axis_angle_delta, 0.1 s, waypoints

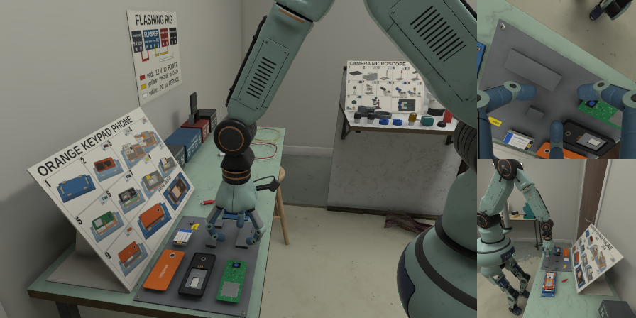R 412 49 41, 1 -1 -100, -23 97 -1, 56, tips 0 -36 137, 31 18 137, -31 18 137. Base. Camera 171 577 496, 37 -83 -41, -91 -40 -1

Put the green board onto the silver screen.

position: -2.0 5.3 -0.6; rotation: 0.75 0.37 -0.54 0.7; gripper: 5.6; thumb: 0.0 0.0 -0.1; index: 0.0 0.0 0.0; middle: 0.0 0.0 0.0
base: 0.0 0.1 -0.1
